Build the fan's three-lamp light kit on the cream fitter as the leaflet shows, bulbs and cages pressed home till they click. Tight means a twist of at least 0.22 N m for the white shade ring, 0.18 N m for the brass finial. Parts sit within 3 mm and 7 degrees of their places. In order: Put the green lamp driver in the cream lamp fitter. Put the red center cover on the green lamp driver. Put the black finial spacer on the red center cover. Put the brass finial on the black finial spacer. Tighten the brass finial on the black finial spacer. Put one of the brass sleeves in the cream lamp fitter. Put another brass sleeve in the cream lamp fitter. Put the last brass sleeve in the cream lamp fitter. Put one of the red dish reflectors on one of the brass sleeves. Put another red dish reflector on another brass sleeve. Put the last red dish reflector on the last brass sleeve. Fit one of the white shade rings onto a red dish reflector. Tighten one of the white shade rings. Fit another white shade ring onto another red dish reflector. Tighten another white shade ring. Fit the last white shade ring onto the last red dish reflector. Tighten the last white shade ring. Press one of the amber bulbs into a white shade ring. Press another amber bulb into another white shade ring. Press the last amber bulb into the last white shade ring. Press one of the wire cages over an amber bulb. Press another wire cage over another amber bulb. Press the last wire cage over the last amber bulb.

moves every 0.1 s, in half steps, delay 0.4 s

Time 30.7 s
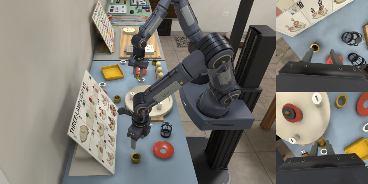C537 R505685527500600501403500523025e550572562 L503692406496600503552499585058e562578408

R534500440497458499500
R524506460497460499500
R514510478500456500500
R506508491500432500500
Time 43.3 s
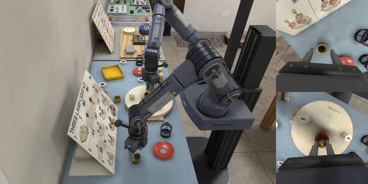C537 R521688498500600500546500411024e535583560 L502700400500600500552500585058e555584406

R503500501500608500500
R503500501500610500500
R502500499500608500500
R502500499500608500500
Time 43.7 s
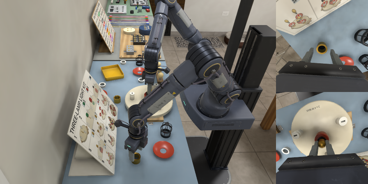C537 R521688498500600500474500403024e539579555 L502701400500600500552500585058e555584406

R502500499500606500500
R502500499500606500500
R502500499500610500500
R502500499500608500500
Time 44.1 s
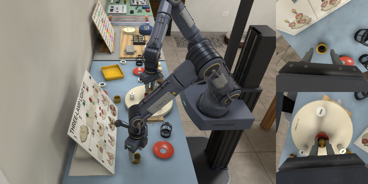C537 R521688498500600500418500442024e544575550 L502701400500600500552500585058e555584406

R502500499500608500500
R502500499500610500500
R502500499500606500500
R502500499500608500500
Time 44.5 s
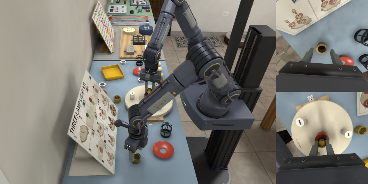C537 R521688498500600500403500526024e548572544 L502700400500600500552500585058e555584406

R502500499500606500500
R502500499500608500500
R502500499500608500500
R502500499500610500500
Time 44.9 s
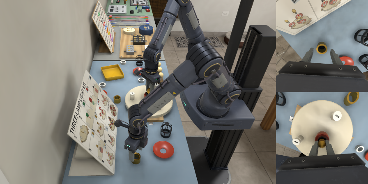C537 R521688498500600500450500587024e553570537 L502701400500600500552500585058e555584406

R502500499500610500500
R502500499500608500500
R503500501500608500500
R503500501500608500500
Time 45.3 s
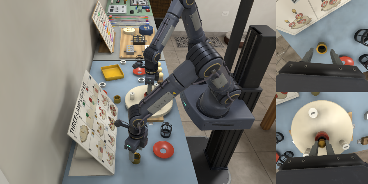C537 R521688498500600500524500597024e558568530 L502701400500600500552500585058e555584406

R503500501500608500500
R503500501500608500500
R503500501500608500500
R503500501500608500500
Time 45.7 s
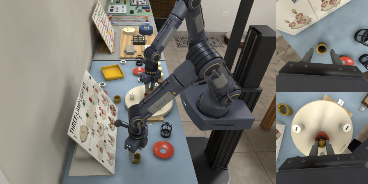C537 R521688498500600500586500551024e563568523 L502701400500600500552500585058e555584406

R503500501500608500500
R503500501500608500500
R503502501500608500500e531524445
R503502501500608500500e546544418
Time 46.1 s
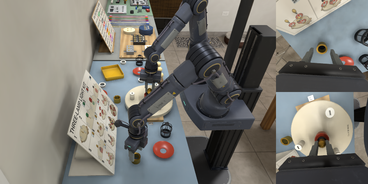C537 R520688498500600500597500475024e569570514 L502701400500600500552500585058e555584406

R503502501500582500500e544550419
R503500501500542500500
hold
hold
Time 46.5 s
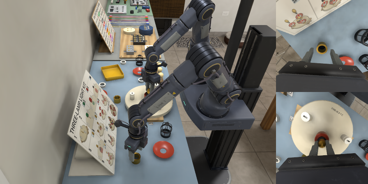C537 R520688498500600500550500413024e575573504 L502701400500600500552500585058e555584406

hold
R503500501500500500513
hold
hold
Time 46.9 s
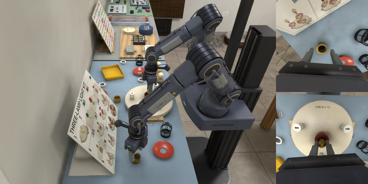C537 R520688498500600500514500401024e581579494 L502700400500600500552500585058e555584406

hold
hold
hold
R502500503500474500500e501506494
R502500503500432500500e495498503
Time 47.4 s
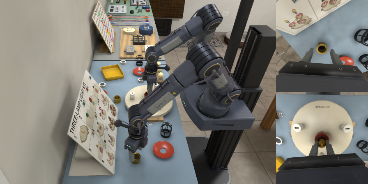C537 R520688498500600500514500401027e581580494 L502701400500600500552500585058e555584406

R501500502500398500500
R501498502500386500500
R501498502498386501500
R501498502498388501500
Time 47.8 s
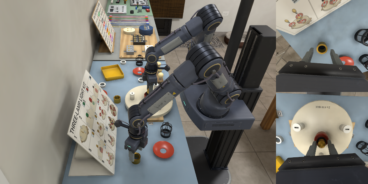C537 R521688498500600500520500402037e581580493 L502701400500600500552500585058e555584406

R501500502500388500500
R501500502500386500500
R502498503500390500500
R502498503500388500500
